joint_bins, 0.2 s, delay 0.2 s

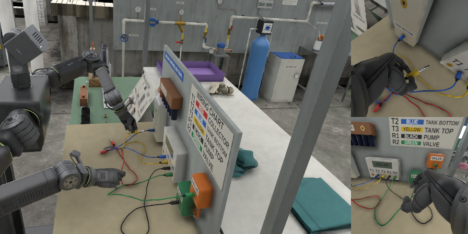R joints 113 122 -115 142 -98 34 -138, 373 -308 190, 29 60 -74, 96 -20 21, 15, tips 14 20 91, 14 59 91, 6 36 62, -8 34 55, -18 33 50. L joints 106 44 -116 122 -118 61 -16, 500 89 128, 23 -67 -70, -48 -71 52, 4, tips 15 -26 91, 15 -48 92, 6 -38 53, -9 -36 47, -18 -35 43. Torso joints 676. Base. Camera 316 -1147 879, 26 85 -46, 96 -25 10

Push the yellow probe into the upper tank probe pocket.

128 128 128 128 128 128 128 47 128 128 128 128 128 128 128 128 128 128 128 128 128 128 128 134 144 130 115 163 131 121 0 129 125 126 129 130 126 128 128 128 128 128 128 128 128 128 128 128 128 128
